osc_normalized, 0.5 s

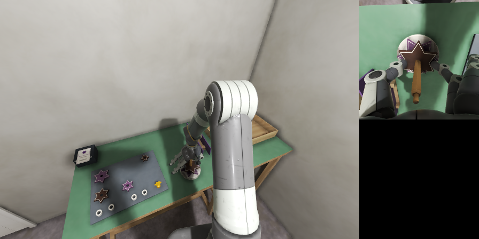R 522 3 77, 0 0 -100, -16 99 0, 60, tips 0 -42 176, 30 119 162, 0 41 178, -30 119 162. Base. Camera 25 144 854, 77 -11 -63, -15 -99 0

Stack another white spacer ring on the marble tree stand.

[0.003, -0.001, 0.380, 0.000, 0.000, 0.000, 0.17, 0.000, 0.007, 0.000, 0.000, 0.004, -0.007, 0.000, -0.008, 0.001, 0.000, 0.004, -0.007, 0.000, 0.000, 0.000]
